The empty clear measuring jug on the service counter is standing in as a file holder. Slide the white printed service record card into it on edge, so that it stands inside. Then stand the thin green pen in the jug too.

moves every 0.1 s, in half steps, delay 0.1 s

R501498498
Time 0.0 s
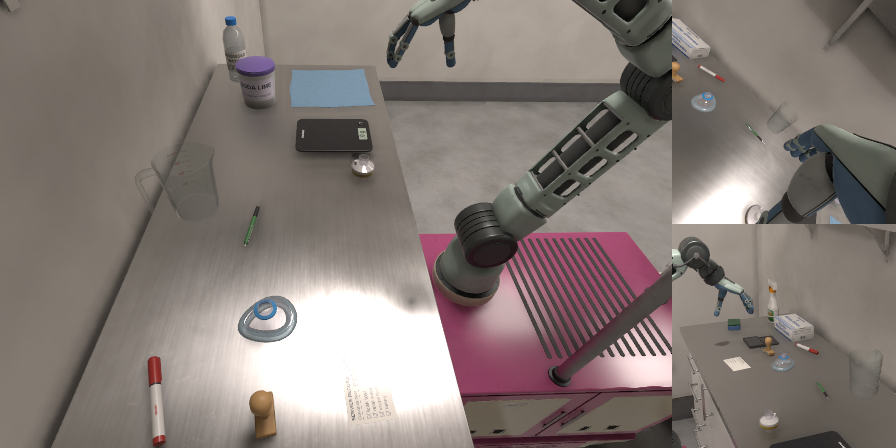C546 R540566409500600500400500497080t513490603i518589604m503590605r489590602l476588586e655573412

Rt506503501i500503499m500501500
Rt531522501i501508497m500508499r500503499
Rt548548489i503520488m500521494r499511496l498504498
Rt542569472i504526481m500528489r497523487l495508494
Rt509574461i504523481m500525486r496526483l492513488
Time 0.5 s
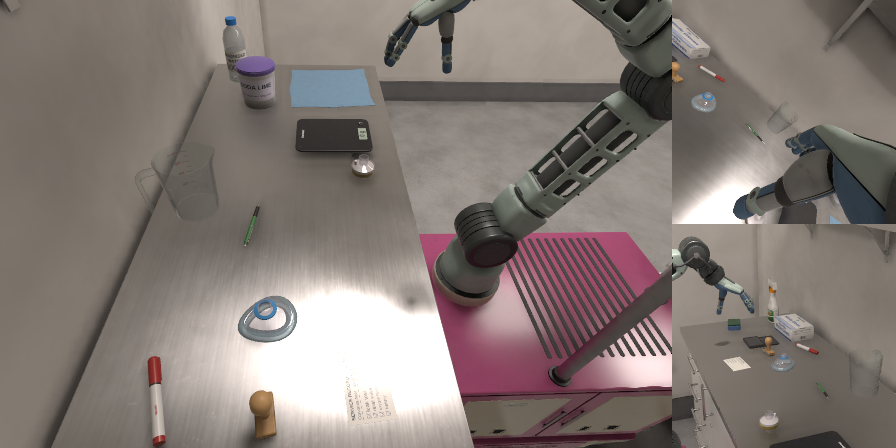C546 R540566409500600500400500497076t544510604i519597601m503599604r489594601l476589585e655573412

Rt488552470i502514487m500518487l492512488
Rm500510491
Rt488509496r499503496
Rt493504498i500503496m501502497
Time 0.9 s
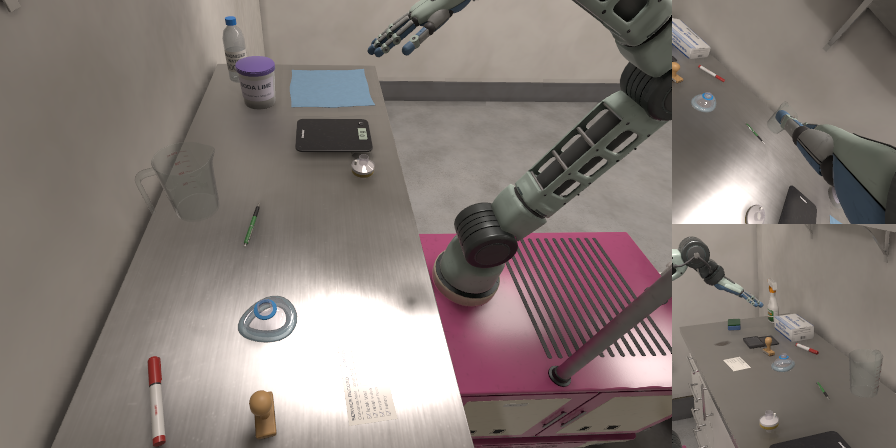C546 R540566409500600500400500497029t556581565i522618585m503627589r485619585l468599576e655573412

R497512485499492502500l499503496
R491530461499480502500m500502497r500501499l499502497
R483544442497472503500t499501500
R478554433497466503500
